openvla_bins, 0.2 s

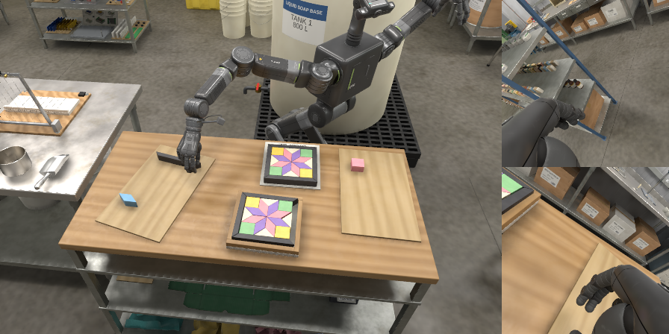R -214 -4 1469, 1 73 68, -29 65 -70, 30, tips 15 24 124, 24 69 125, 7 69 126, -10 40 66, -21 40 59. L 817 -619 1591, 1 73 69, -66 -51 55, 96, tips 15 12 123, 21 -106 124, 4 -106 125, -13 -107 122, -28 -104 102. Base. Camera 1100, -1 -73 -69

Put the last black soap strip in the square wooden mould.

104 109 149 129 132 130 79 128 128 128 128 128 128 128 128 128 128 128 128 128 128 128 128 128 128 128 128 128 255 128 128 128 128 128 128 128 128 128 128 128 128 128 128 128 128 128 128
